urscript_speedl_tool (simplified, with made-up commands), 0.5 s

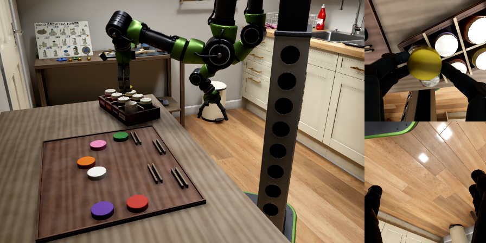R 160 648 1592, 7 99 14, -93 2 36, 126, tips 0 -75 146, 12 74 147, -12 74 147. L -214 353 1171, 0 100 -5, -7 5 100, 41, tips 0 29 144, 12 -30 146, -12 -29 146. Base. Camera 1308, 0 39 92, 100 0 0

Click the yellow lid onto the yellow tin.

right: speedl(in_tool([-0.001, 0.000, 0.000, 0.00, 0.00, 0.00]), a=5)
right: rq_move(0)
right: set_thumb([0.000, 0.000, 0.000])
right: set_index([0.000, 0.000, 0.000])
right: set_middle([0.000, 0.000, 0.000])
left: speedl(in_tool([0.000, 0.199, 0.039, 0.01, 0.02, 0.31]), a=5)
left: rq_move(202)
left: set_thumb([0.000, 0.003, 0.001])
left: set_index([0.000, -0.003, 0.002])
left: set_middle([0.000, -0.003, 0.002])
set_base([0.000, 0.000, 0.000])
